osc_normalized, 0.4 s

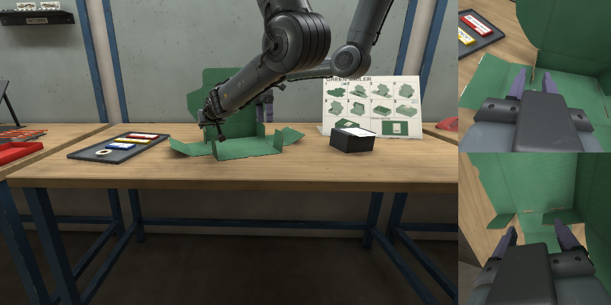R 374 -74 101, -24 4 -97, 96 -15 -24, 80. L 395 186 104, 87 -14 -47, -15 -99 0, 36. Base. Camera -485 511 323, 85 -40 -34, -44 -90 -2

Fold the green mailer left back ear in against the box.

[-0.036, 0.006, -0.016, 0.000, 0.000, 0.000, -0.70, -0.496, 0.080, 0.001, 0.000, 0.000, 0.000, 0.23, 0.000, 0.000, 0.000]
